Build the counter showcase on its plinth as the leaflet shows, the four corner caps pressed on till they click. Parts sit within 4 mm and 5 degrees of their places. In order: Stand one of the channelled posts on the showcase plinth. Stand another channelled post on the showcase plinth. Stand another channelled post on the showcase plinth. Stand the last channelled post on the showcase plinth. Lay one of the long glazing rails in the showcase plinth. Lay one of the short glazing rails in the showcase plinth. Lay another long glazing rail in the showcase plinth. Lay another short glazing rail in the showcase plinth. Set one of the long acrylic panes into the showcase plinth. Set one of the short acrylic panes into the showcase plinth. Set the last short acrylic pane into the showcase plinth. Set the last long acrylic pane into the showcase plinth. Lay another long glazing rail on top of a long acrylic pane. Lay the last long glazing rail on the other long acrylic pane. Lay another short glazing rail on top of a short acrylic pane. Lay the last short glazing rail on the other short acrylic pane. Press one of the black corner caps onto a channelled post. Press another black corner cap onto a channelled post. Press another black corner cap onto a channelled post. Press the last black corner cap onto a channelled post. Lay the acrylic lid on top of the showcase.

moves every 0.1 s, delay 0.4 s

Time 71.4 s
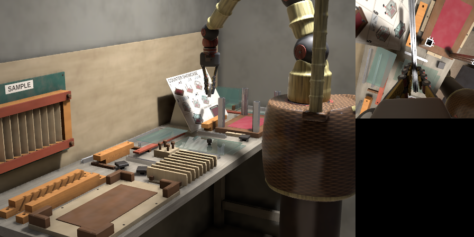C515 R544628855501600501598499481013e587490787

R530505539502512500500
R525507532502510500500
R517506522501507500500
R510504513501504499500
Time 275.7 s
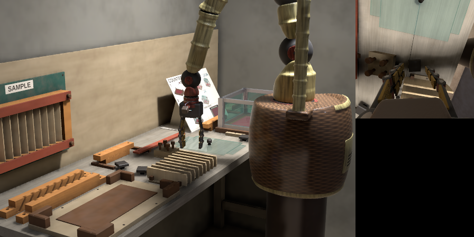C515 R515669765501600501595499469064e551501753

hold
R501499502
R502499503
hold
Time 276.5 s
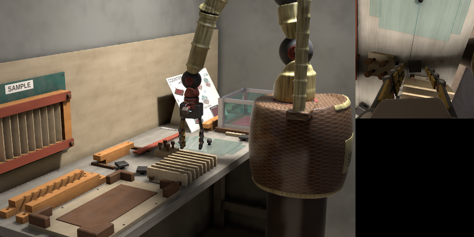C515 R515669766501600501595500469064e551501754

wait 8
R501506500499500501500
R501513499
R501517500499499501500
R500515500
R501509500
hold
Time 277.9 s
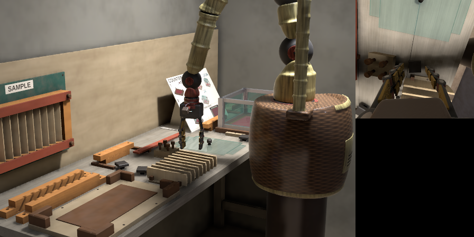C515 R515671765500600500595500469064e550504754

hold
R502498501500500500460
R502499501500500500460
R501499501500500500460
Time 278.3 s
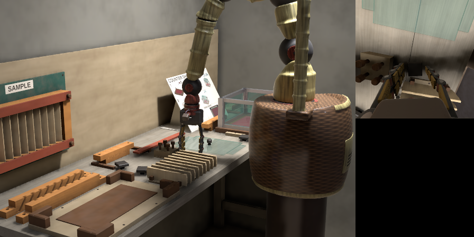C515 R515677765500600500595500470064e548507755

hold
R501498500500500500460
R501498500500500500460
R501498500500500500460
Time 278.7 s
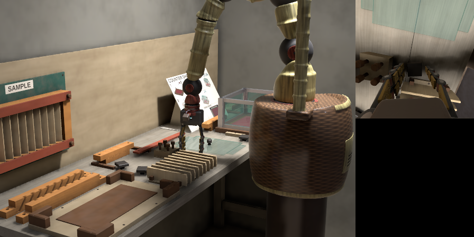C515 R515676765500600500595500470064e548507755

R501498501500500500490
R501499501500500500490
R501499500500500500490
hold
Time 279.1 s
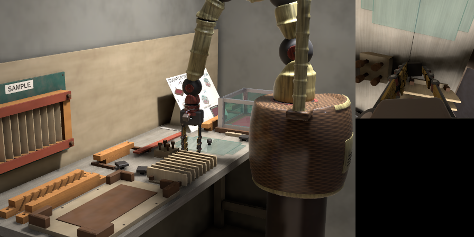C515 R515676765500600500595500470043e547507755

R502498500
hold
hold
hold
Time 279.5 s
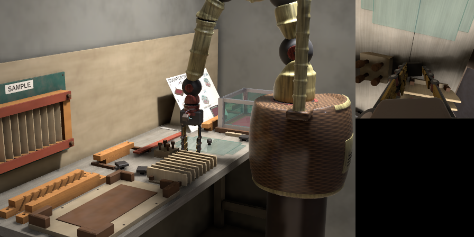C515 R515676765500600500595500470043e547507755

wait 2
R501493501
R501486501
R502476501
R504469501
R506464506
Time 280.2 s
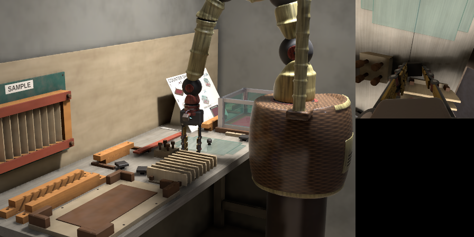C515 R515676765500600500595500470043e548507755

R512463512
R520464521
R526465529
R532468534
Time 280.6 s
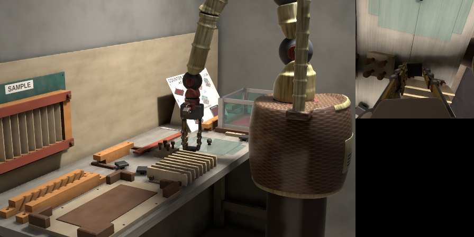C515 R516666766499600500595501470043e555498753

R534471537
R535474539
R535476540
R536478541
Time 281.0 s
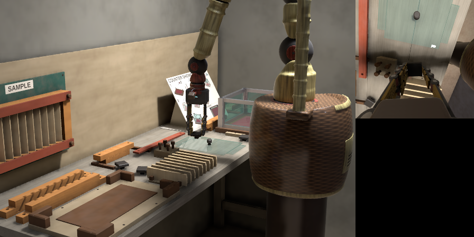C515 R525651776499600499595501470043e569487756

R537479542
R537481542501501499500
R537483543
R537484543501502499500
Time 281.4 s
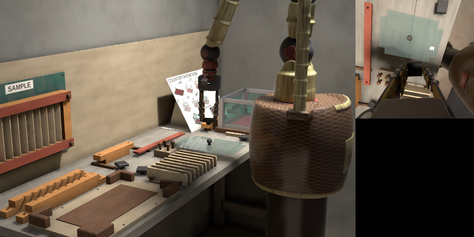C515 R538642790499600499595501470043e582480760

R537485543501503499500
R537486543501503499500
R537488543500503499500
R537489544501504499500
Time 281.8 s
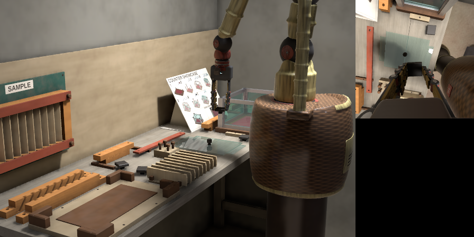C515 R553635807499600499595501469043e591477764

R538490544501504498500
R538491544501504498500
R537491544501504499500
R537492544501504499500
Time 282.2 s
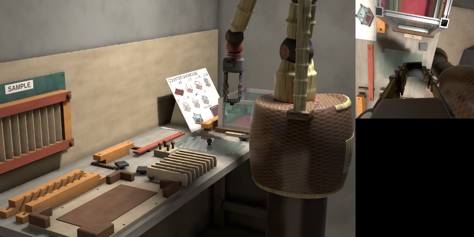C515 R567629825498600498593501465043e598476770

R537494543501504499500
R537495544501504499500
R537495544501504499500
R537496544501504499500
